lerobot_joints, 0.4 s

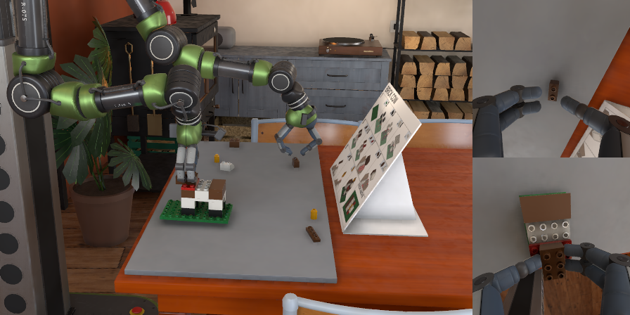R joints 7 -11 112 34 -102 92, 393 -213 105, 0 -11 -99, -3 -99 11, 25, tips 0 -19 127, 12 23 130, -12 23 130. L joints -7 24 59 -12 -51 -158, 645 165 47, -11 -3 -99, 98 18 -12, 25, tips 0 22 130, 12 -21 131, -12 -21 131. Torso joints 692. Base. Camera 606 -1503 610, -8 94 -33, 100 8 0
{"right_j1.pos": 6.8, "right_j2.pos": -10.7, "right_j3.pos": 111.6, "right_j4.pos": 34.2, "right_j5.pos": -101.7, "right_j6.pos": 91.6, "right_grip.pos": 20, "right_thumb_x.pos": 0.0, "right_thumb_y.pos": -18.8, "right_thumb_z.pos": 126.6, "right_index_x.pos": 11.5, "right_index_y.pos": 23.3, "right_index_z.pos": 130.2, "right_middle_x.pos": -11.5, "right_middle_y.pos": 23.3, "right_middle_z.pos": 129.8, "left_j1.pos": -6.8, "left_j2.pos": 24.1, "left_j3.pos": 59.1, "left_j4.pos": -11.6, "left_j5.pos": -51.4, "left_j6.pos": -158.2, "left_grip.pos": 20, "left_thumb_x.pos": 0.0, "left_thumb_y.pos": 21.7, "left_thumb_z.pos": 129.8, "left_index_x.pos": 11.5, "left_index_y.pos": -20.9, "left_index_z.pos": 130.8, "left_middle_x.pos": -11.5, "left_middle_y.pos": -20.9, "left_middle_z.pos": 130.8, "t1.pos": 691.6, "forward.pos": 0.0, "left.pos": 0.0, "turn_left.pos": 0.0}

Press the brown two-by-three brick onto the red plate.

{"right_j1.pos": 6.5, "right_j2.pos": -11.6, "right_j3.pos": 110.9, "right_j4.pos": 33.5, "right_j5.pos": -99.0, "right_j6.pos": 90.0, "right_grip.pos": 8, "right_thumb_x.pos": 0.0, "right_thumb_y.pos": -1.6, "right_thumb_z.pos": 116.9, "right_index_x.pos": 11.5, "right_index_y.pos": 7.2, "right_index_z.pos": 123.1, "right_middle_x.pos": -11.5, "right_middle_y.pos": 7.2, "right_middle_z.pos": 123.2, "left_j1.pos": -6.8, "left_j2.pos": 24.1, "left_j3.pos": 59.1, "left_j4.pos": -11.6, "left_j5.pos": -51.4, "left_j6.pos": -158.2, "left_grip.pos": 20, "left_thumb_x.pos": 0.0, "left_thumb_y.pos": 21.7, "left_thumb_z.pos": 129.7, "left_index_x.pos": 11.5, "left_index_y.pos": -21.0, "left_index_z.pos": 130.7, "left_middle_x.pos": -11.5, "left_middle_y.pos": -21.0, "left_middle_z.pos": 130.8, "t1.pos": 691.6, "forward.pos": 0.0, "left.pos": 0.1, "turn_left.pos": 0.0}
